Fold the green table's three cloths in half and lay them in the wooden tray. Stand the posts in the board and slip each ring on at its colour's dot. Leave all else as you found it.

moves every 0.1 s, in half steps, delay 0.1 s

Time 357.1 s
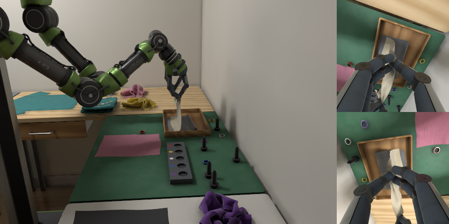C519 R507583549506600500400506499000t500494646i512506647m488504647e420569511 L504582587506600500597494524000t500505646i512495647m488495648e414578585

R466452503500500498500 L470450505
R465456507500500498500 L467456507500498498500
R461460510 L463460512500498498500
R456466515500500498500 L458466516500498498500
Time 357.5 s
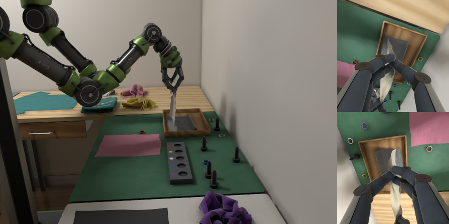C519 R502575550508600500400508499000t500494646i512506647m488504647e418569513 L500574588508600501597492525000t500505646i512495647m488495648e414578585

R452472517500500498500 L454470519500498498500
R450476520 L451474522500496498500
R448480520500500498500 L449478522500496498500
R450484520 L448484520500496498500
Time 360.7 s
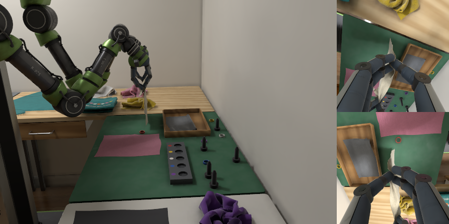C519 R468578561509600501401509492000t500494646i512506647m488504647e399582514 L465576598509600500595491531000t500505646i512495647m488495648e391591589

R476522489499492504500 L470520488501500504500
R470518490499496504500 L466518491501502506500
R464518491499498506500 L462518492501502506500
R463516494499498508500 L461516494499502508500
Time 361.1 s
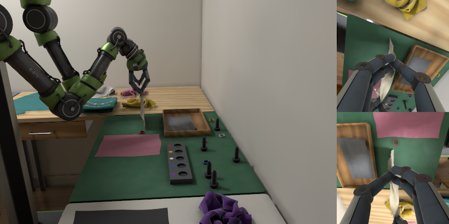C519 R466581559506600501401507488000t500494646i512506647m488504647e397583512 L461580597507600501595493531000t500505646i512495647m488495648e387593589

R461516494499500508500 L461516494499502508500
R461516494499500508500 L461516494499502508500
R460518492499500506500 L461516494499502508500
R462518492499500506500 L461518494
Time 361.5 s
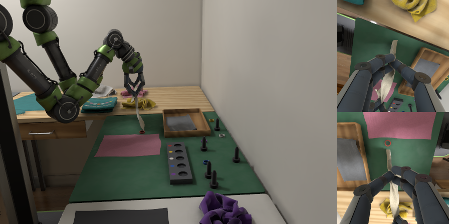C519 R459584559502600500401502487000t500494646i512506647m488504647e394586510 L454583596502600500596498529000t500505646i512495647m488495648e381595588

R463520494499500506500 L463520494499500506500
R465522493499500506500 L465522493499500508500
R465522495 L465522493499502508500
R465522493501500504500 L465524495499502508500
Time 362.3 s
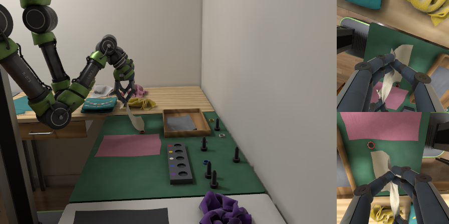C519 R448591557496600500401496487000t500494646i512506647m488504647e387590506 L443590594494600499596506528000t500505647i512495647m488495648e371597588

R465524495499500504500 L467524493499500506500
R465524493499500504500 L467524493499500508500
R467524493499500506500 L467524495499500508500
R465524493 L465524495499502508500
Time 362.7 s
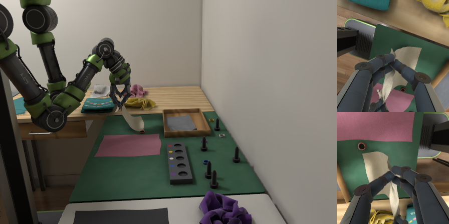C519 R442596556493600499401493487000t500494646i512506647m488504647e383592503 L437595593489599499596511527000t500505647i512495647m488495648e364598588

R465522495501500504500 L465524495499502506500
R465524495501500504500 L465526495499502506500
R467524493 L465526495499502504500
R467524493501500504500 L465526493499502504500
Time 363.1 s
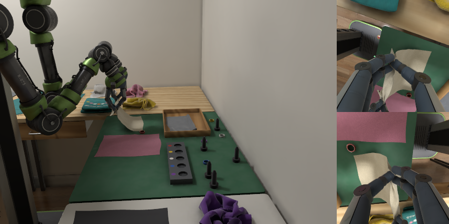C519 R437599556491600499401491487000t500494646i512506647m488504647e380593501 L432598593486599498595514526000t500505647i512495647m488495648e359598588

R465522493 L465524493499502504500
R465522495 L467524495
R465522495498500502500 L465526495501502504500
R467524495 L467526495
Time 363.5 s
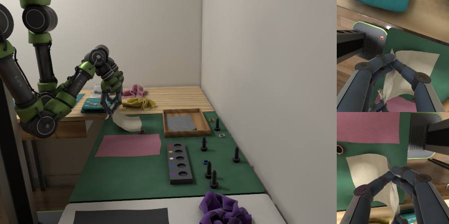C519 R431603555489599499401489487000t500494646i512506647m488504647e376595497 L427603592484599498595517525000t500505647i512495647m488495648e351598587

R467524493499500504500 L465526495501502504500
R467524493 L465526495499502504500
R467522495 L467526495
R465522495500500502500 L467526495498502502500
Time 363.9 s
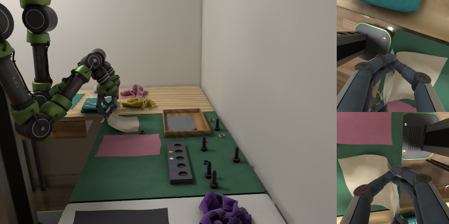C519 R426607554488599498402487488000t500494646i512506647m488504647e373596494 L421607592481598498595518524000t500505647i512495647m488495648e343597587

R465522495500500502500 L465526495498502502500
R465524493 L465526495
R469524495500500502500 L469526495500502502500
R473524494500500502500 L471524494500502502500
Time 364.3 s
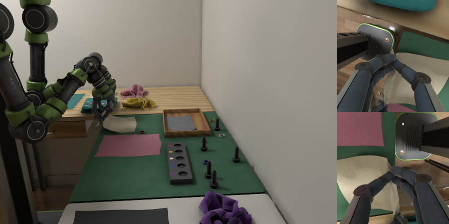C519 R421611554486599498402486488000t500494646i512506647m488504647e369597490 L416612591480598497595520523000t500505647i512495647m488495648e335596587

R477524495 L477524495
R483524496500500502500 L481524497
R488526498 L488524498500502498500
R492526499 L492522499499502496500
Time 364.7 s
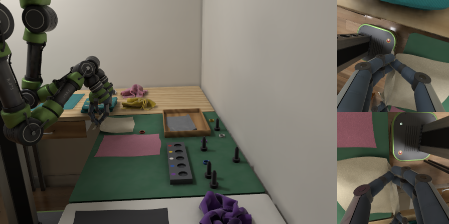C519 R417615553486599498402485488000t500494646i512506647m488504647e367597487 L412616590479598498595521522000t500505647i512495647m488495648e329594588

R496524499 L496520499
R496522499 L496518499501500496500
R496516499 L496514499501500496500
R498510498
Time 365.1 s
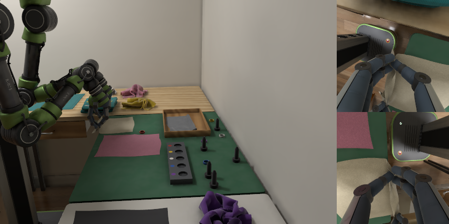C519 R416620553485599498402485488000t500494646i512506647m488504647e366598485 L411620590481598498596519521000t500505647i512495647m488495648e325593587

R498506498 L498504498
hold
hold
hold
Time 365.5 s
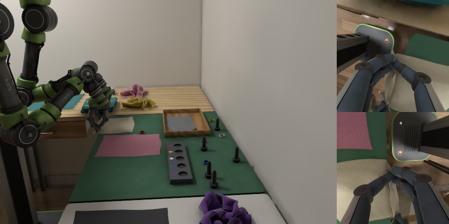C519 R416621553485599498402485488000t500494646i512506647m488504647e365598485 L411621590482598498596518521000t500505647i512495647m488495648e323592588

Rt500515492m500487494
Rt500504496i500500498m500498497
Rt500483500i500519501m500519500
Rt500473500i500525501m500533500
Rt500467500i500530500m500532500
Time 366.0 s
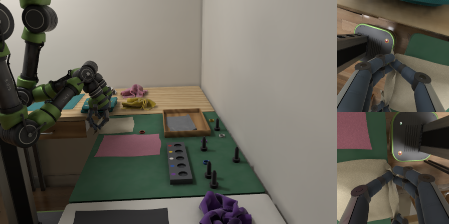C519 R416621553485599498402485488009t500487645i512514647m488511647e365598485 L411621590482598498596518521000t500505647i512495647m488495648e323592588

Rt500478499m500521499
Rt500489499
Rt500497500i500505500
hold
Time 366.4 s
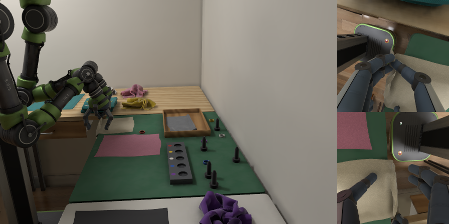C519 R416621553485599498402485488061t500460645i512538646m488538647e365598485 L411621590482598498596518521000t500505647i512495647m488495648e323592588

R500498498
R500496498
hold
R500496500
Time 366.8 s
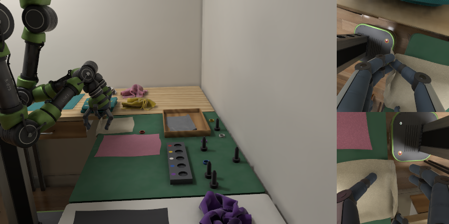C519 R416621553485599498402485488062t500460646i512539647m488539646e365598485 L411621590482598498596518521000t500505647i512495647m488495648e323592588

R500494500
R500492500500500498500
R502488500
R504482501499500496500
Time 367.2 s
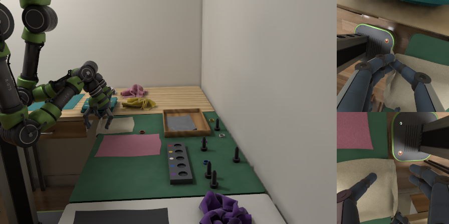C519 R416620553485599498402485488062t500460646i512539647m488539646e366598485 L411621590482598498596518521000t500505647i512495647m488495648e323592588

R509478503501500494500
R511474506501500492500
R518478509501500492500
R524482513500500490500
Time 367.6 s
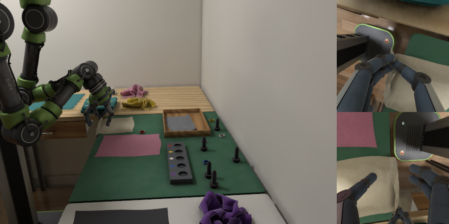C519 R418616554489599499401489488062t500460646i512539647m488539646e367597487 L411621590482598498596518521000t500505647i512495647m488495648e323592588

R533492517502500490500
R538500521502500490500
R540504522502500490500
R540506522502500490500
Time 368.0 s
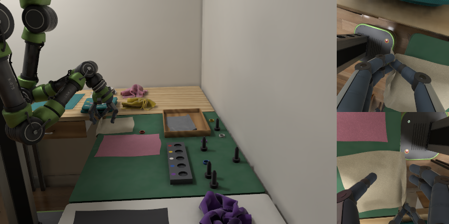C519 R423615557494600499401494488062t500460646i512539647m488539646e368597489 L411621590482598498596518521000t500505647i512495647m488495648e323592588

R536510521500500490500
R531516518501500492500
R526520514
R522524509
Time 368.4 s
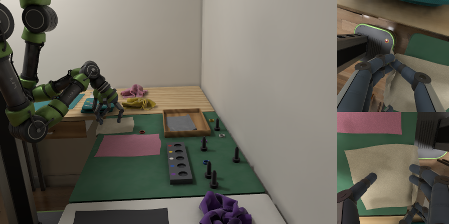C519 R430618561499600500401499488062t500460646i512539647m488539646e370596492 L411621590482598498596518521000t500505647i512495647m488495648e323592588

R515522506
R509522505
R505518503
R502518502
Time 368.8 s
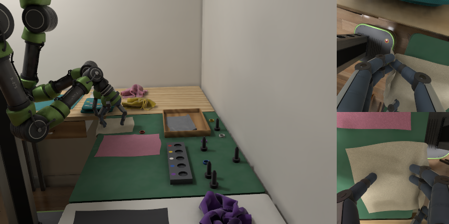C519 R432622562500600500401500487062t500460646i512539647m488539646e371596492 L411621590482598498596518521000t500505647i512495647m488495648e323592588

R500514500
R500512498
R498508498
R498506498
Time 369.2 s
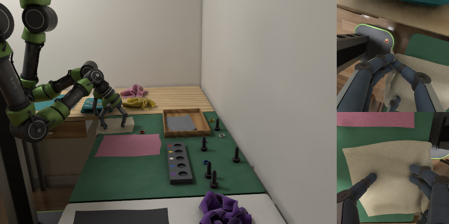C519 R433624562500600500401500488062t500460646i512539647m488539646e370596492 L411621590482598498596518521000t500505647i512495647m488495648e323592588

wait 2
Lt500485492m500514494
Lt500496496i500500498m500503497
Lt500517500i500481501m500482500
Lt500529500i500473500m500468499
Lt500528500i500469500m500469499
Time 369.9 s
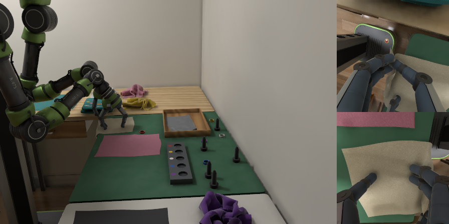C519 R433624562500600500401500488062t500460646i512539646m488539646e370596492 L411621590482598498596518521008t500512646i512487647m488488647e323592588

Rm500501500 Lt500522499m500479499
hold
Ri500499500
Rm500501501
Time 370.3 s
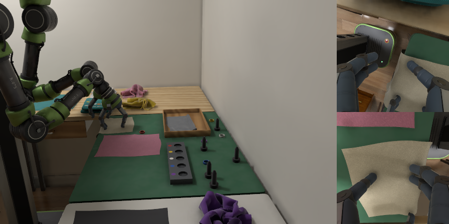C519 R433624562500600500401500488062t500460646i512539646m488539646e370597492 L411621590482598498596518521058t500538646i512462647m488462647e323592588

hold
hold
hold
hold
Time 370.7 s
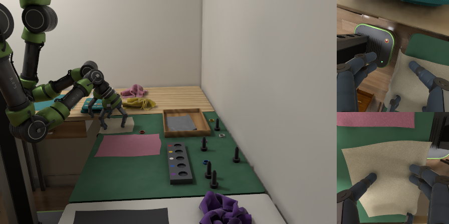C519 R433624562500600500401500488062t500460646i512539646m488539647e370596492 L411621590482598498596518521062t500540645i512461647m488461647e323592588

hold
L500498500
Ri500500501 L500496500
Ri500501500 L500494500
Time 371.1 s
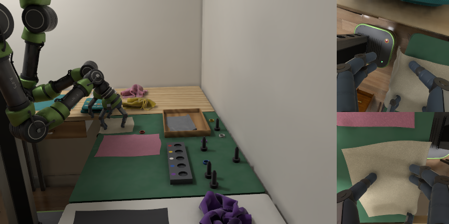C519 R433624562500600500401500488062t500460646i512539647m488539647e370596492 L411621590482598498596518521062t500540645i512461647m488461647e323592588

Ri500500499 L500490500500500498500
Ri500500499m500502500 L502486500
Ri500500501 L506480499499500496500
Ri500500501 L508476501501500496500
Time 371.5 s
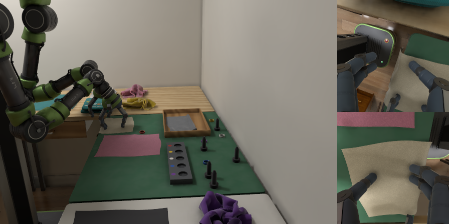C519 R433624562499600500401499488062t500460646i512539646m488539647e370596492 L411619590483598498596517521062t500540645i512461647m488461647e324592588

R500502500 L510476502501500496500
R502502500 L512478502501500496500
R506502501 L516482502501500496500
R510502500 L521486503501500494500
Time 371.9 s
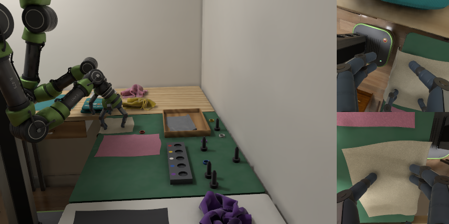C519 R433624562500600500401500488062t500460646i512540647m488539647e370596492 L413616591485599498597515521062t500540645i512461647m488461647e326593587

R514502502 L523492503501500494500
R514502502m500499500 L523496503501500494500
R517502504i500497500m500498500 L525496502501500494500
R517502504t500499500i500496500m500497500 L525496504501500494500
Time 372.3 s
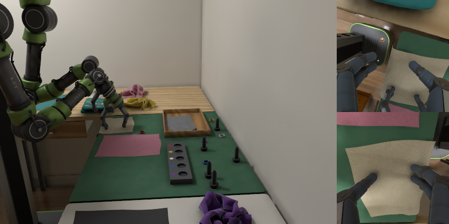C519 R434624562499600500401499487064t500461646i512542647m488542647e371596493 L417614591488599499597512521062t500540645i512461647m488461647e329594587

R519502503t500503500i500497500m500498500 L525498504501500494500
R519502503t500507499i500495499m500495499 L523500505501500494500
R517502504t500510498i500492499m500493499 L525500502501500494500
R517502504t500507499 L525500502501500494500
